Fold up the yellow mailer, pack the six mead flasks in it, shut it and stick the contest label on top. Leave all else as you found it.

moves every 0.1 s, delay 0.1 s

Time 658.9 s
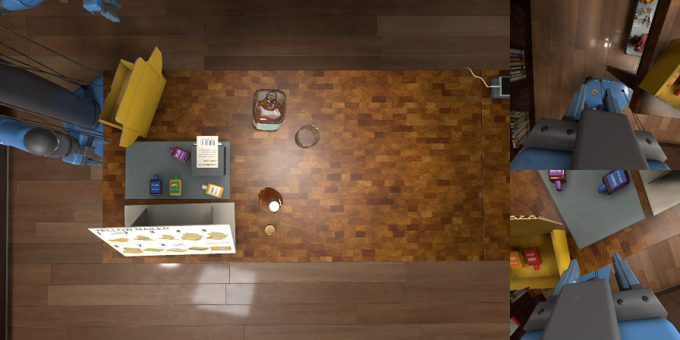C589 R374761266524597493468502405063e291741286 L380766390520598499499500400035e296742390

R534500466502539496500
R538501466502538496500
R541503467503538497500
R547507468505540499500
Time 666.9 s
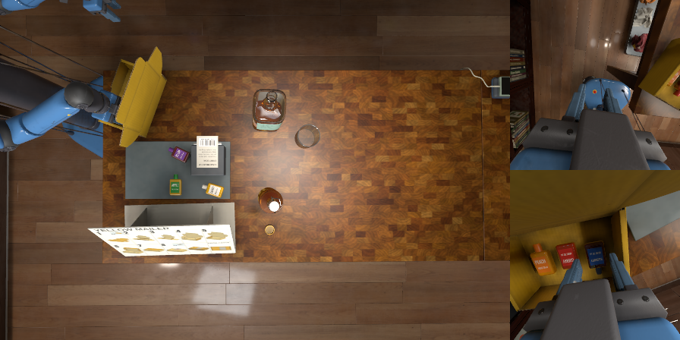C589 R383776304517598496468502405053e302743279 L380766390520598500499500400035e296742390

R490472462502510494500
R488483441501517496500
R490489427500523498500
R497495424500526499500
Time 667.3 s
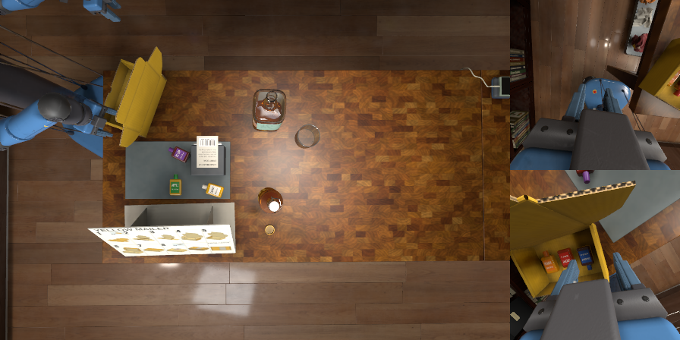C589 R380762289525597496454508412066e295742280 L380766390520598499499500400035e296742390

R506499428500526499500
R513500435501526498500
R521500441502527498500
R540500452504528498500
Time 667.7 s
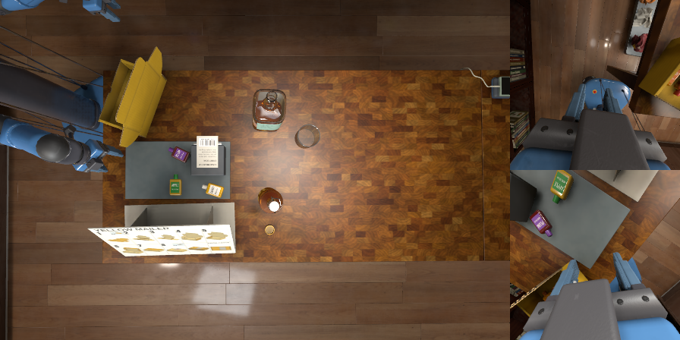C589 R382761258524596489424512436066e301743284 L380766390520598499499500400035e296742390

R558500463506527498500
R564502474507524500500
R563504482508522503500
R559508489509519507500
